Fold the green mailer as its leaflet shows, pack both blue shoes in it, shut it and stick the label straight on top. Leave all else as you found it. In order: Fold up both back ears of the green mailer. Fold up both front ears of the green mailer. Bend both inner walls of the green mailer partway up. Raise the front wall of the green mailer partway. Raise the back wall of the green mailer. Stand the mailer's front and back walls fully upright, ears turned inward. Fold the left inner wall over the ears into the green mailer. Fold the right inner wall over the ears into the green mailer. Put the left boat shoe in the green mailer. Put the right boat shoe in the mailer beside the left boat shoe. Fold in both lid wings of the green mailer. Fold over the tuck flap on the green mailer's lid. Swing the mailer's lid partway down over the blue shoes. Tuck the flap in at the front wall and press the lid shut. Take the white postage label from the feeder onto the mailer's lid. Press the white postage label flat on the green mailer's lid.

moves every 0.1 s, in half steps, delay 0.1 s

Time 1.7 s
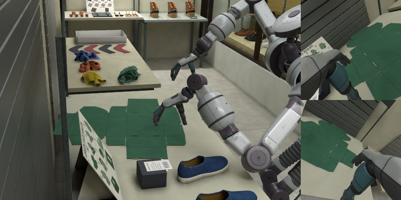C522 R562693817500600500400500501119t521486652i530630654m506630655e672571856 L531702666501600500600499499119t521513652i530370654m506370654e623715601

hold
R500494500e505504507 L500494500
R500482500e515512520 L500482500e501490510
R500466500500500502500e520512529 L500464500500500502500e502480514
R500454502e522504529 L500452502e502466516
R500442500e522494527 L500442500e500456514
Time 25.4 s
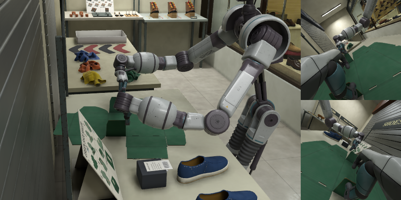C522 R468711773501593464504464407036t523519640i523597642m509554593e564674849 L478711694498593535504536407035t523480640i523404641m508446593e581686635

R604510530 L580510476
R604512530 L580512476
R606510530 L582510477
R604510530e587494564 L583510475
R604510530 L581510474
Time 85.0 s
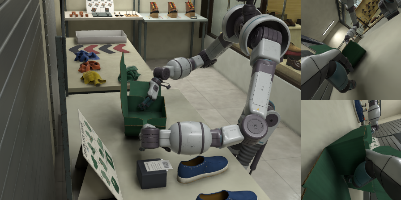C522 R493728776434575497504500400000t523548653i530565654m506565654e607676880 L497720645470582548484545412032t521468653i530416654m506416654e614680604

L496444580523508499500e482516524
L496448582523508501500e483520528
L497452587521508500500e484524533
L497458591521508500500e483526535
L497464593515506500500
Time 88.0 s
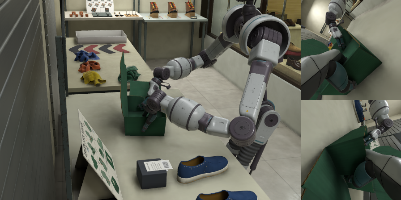C522 R493728776434575497504500400000t523548652i530565654m506565654e607677880 L498727701463593504499504400034t521470653i530416655m506415655e608687614

Lt501497500
Li500502499
R500500500500500500500 Lt501497500
Lt501496499
Li499501499
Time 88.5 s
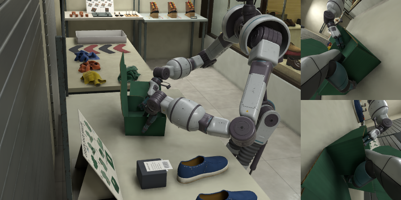C522 R493728776435576497504500400000t523548652i530565654m506565654e607676880 L498728700462593503499503400033t521470654i530416655m506415655e608687614

hold
hold
R499504502501500504500t502521492i499486494m500495497 L498500499t500498500i500499501m500503500
R499508502500500506500t500505499i500497499m500499500 L497502495t500499500m500506500
R500506500t500499500i500501500m500501500 L498502493i500499500
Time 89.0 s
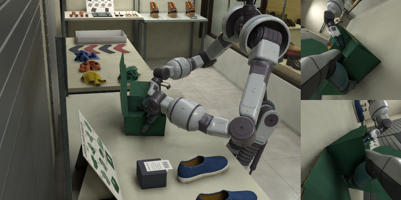C522 R493728776434575497504500400000t523547653i531565654m506565654e607677880 L498728700462593503499503400033t522469653i530414655m506416655e608687614

L500504492t500494499i500505499m500502499
Rt500500499m500501499 L498504491t501481496i500513497m500506497
R500504500t500500499i500501500m500501500 L498502491t503470490i500520494m500510495
Rt500497500i500504500m500504500 L499502491t503470489i500521493m500511495
R501498502499498502500t499493500i500512500m500509500 L498502493t503471489i499522493m501513495
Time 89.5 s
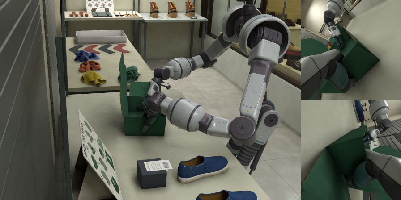C522 R493728776434575497504500400002t523545652i531567655m506567654e607677879 L498728698462593503499503400022t522461652i530418654m506420654e609686613

R503472503497498495500t499489500i499513499m500512500 L499500496t503474490i499519494
R503442503496498486500t499488501i499512500m500513501 Lt503476491m501509498
R504414501494500477500i500508500m500510500 Lt503478492i500514496m500507498
R507404504492500472500t500496500m500506500 Li500513496m500507498
R507402519490498472500t500499500i500502500 Lt503479492i500514495m500508497
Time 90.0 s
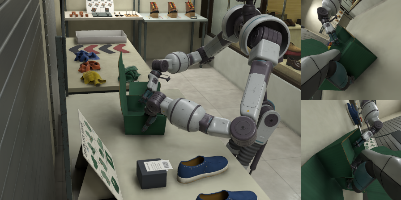C522 R494715776442582494504496400031t521531653i530583654m506583654e603671882 L498728698462593503499503400004t522452650i529428652m506427652e609686613

R507410540487494473500t500501500 Lt503478492i500515495m500509498
R504430568486492479500 Lm500509497
R502448589482492484500e529454542 Lt503477491i499516494m500510497
R501460599481492488500 L502498501t503476490i499517494m500511496
R500464602481492488500
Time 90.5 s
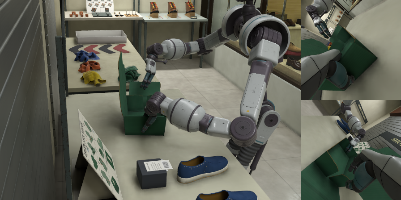C522 R496696791459589481508482402032t522532653i530584654m506584654e602658891 L498728698462593503499503400003t522452651i529428653m506428653e609686613

R498468604481492488500
R498478604482492490500
R500494604485494493500
R499506606487494494500
R500518604489496497500e519492508 L500498500
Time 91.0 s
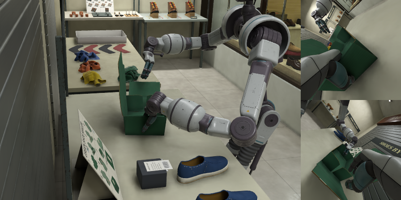C522 R497690817467588465512467406032t522532653i530584654m506584654e611651898 L498728697462593503499503400003t522453651i529429653m505429654e609686613

R496526601492496500500e515494505
R499528587494498500500e510498503
R498524568496498499500
R500516540
hold
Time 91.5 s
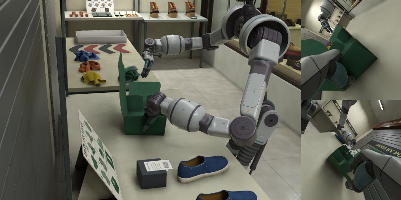C522 R496696838469585457515460410032t522532653i530584654m506584654e614651899 L498728698463593503499503400003t522453651i529429653m505429654e609686613

hold
hold
hold
hold
R502498501 L500498500
R504498501
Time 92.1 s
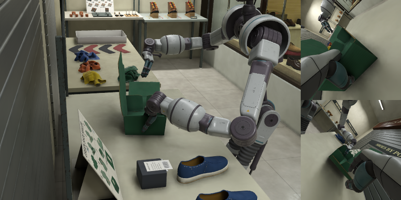C522 R496696839469585458515461409032t522532653i530584654m506584654e614651899 L498728697462593503499503400003t522453651i529429653m505429654e609686613

hold
hold
hold
L502506501501500504500t502477491i500515494m501509496
L502512501500500508500t501481493i500512495m501507497
R500500500 L504516501500500508500t501485495i500510497m501506498
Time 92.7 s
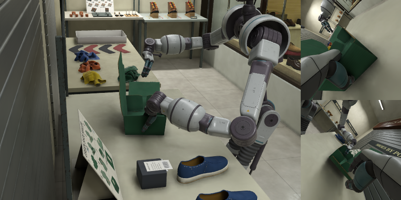C522 R497696839469585458515461409032t522532653i530584654m506584654e615650899 L498728698462592503499503400003t522453651i530429653m505429654e609686613

L502518501500500508500t501487496i500508497m501505498
L502524501499500510500t501488496i500507497
L502528499500500508500t501489497i500506498m500504498
L502526499501500504500
Lt502489497i500505499m500503499
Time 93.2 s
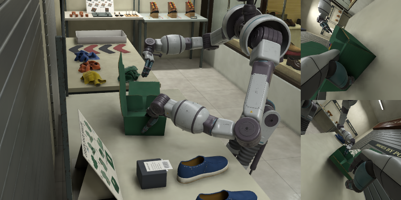C522 R497696839469585458515461409032t522532653i530584654m506584654e615650899 L498729698454589503499503400004t520454651i530429653m506429654e613687612

Lt503489497
Lt503490497
hold
Li499504498
R496496499
R494494498
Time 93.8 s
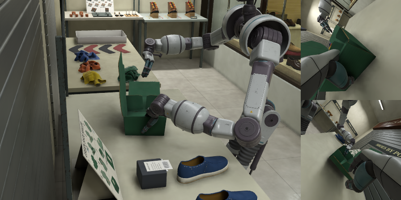C522 R497696839469585458515461409032t522532653i530584654m506584654e615651899 L498730698455589503499503400005t520454652i530429653m506429654e613687612

hold
hold
hold
L498524499500502500500t502495498i500502499m500502499
L498524499500502494500t500499500i500501500m500501500
L498524499t500501500i500499500m500499500
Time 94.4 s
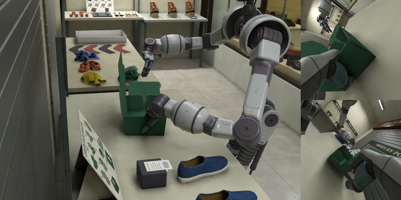C522 R497695839469585458515461409032t522532653i530584654m506584654e614650899 L498730698456590503499503400005t519454652i529429653m506429654e613687612

hold
Lt501500500i500498500m500498500
Li500499500m500499500
hold
hold
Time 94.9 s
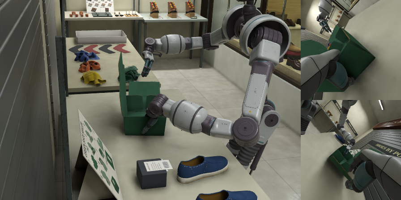C522 R497695839469585458515461409032t522532653i530584654m506584654e614650899 L499730698459591503499503400009t519457652i529427653m506427654e611687613

R496504499 Li500501500
Li500502500
R498504499 Lt501498499
hold
hold
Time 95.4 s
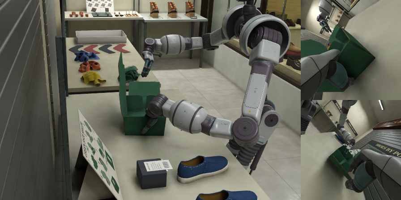C522 R497696839469585458515461409032t522532653i530584654m506584654e614651899 L498730698459591503499503400009t519457652i529428653m506427654e611687613

Li500501500
R496518501
R493548502 Li500502500
R491576503
R490588505e489540476 Lt501498499i500502499
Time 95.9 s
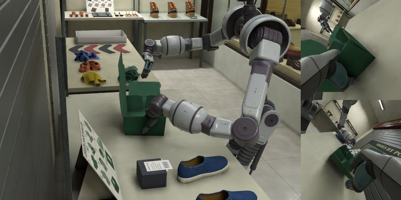C522 R496700839469585458515460409032t522532653i530584654m506584654e614653898 L498730698459591503499503400008t519456652i529429653m506427654e611687613

R490592505500498500500e485540474
R491592503e484540470 Lt501497500i500501499
R492576485498498499500e486540471
R492540458494498500500e489532474
R497504434490496499500e492526479
